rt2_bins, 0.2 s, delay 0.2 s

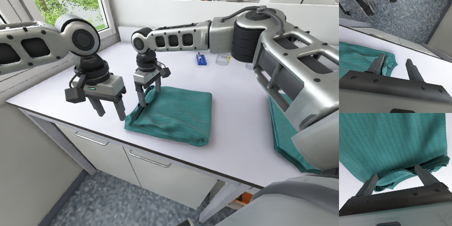R 546 -143 56, -1 0 -100, -62 78 0, 101. L 442 10 110, 1 0 -100, 62 79 1, 60. Base. Head -24 45. Camera 115 -33 392, 65 -29 -70, -41 -91 0

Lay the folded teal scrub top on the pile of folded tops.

0 129 127 135 128 128 124 27 128 128 128 128 128 128 117 128 128 128 128 128
